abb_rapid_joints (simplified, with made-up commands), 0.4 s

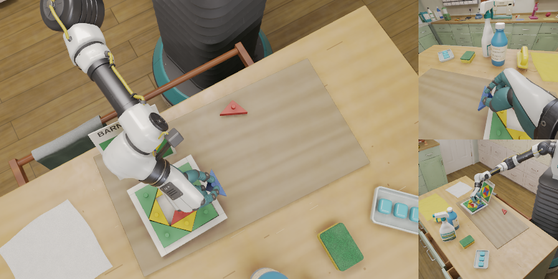R joints 8 54 82 83 -49 14, 499 -471 975, 19 60 -78, 95 -30 0, 0, tips 15 35 124, 16 58 125, 6 44 68, -9 41 61, -21 41 55. Torso joints 448. Base. Camera 585 -558 1850, -19 17 -97, 68 74 0
MoveAbsJ [7.6,54.5,82.1,83.3,-49.2,14.3], v10, fine, tool0;
g_MoveTo 0.4;
Set_thumb [15.1,35.3,124.1];
Set_index [15.8,57.7,125.3];
Set_middle [6.2,43.7,68.4];
Set_ring [-9.5,40.7,61.0];
Set_little [-21.4,40.5,54.7];
Set_torso [447.7];
Set_base [0.0,0.0,0.0];

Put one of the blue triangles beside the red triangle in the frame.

MoveAbsJ [13.9,56.5,62.6,97.3,-56.2,-7.7], v200, fine, tool0;
g_MoveTo 0.0;
Set_thumb [15.3,40.5,123.1];
Set_index [16.8,52.7,124.3];
Set_middle [6.3,43.7,67.4];
Set_ring [-10.5,41.7,60.0];
Set_little [-21.1,40.0,54.8];
Set_base [0.0,-0.1,0.0];
